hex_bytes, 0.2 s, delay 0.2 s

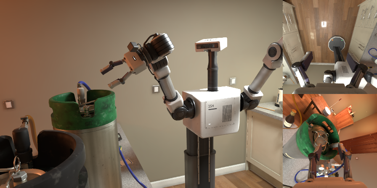R -119 85 766, -88 45 -12, -46 -77 45, 50. L 798 114 931, 0 100 0, -97 0 -25, 96. Camera 1680, -1 19 98, 100 6 0

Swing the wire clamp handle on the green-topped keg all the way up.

7856CF8116578175E57BD80380A7FE800800802000
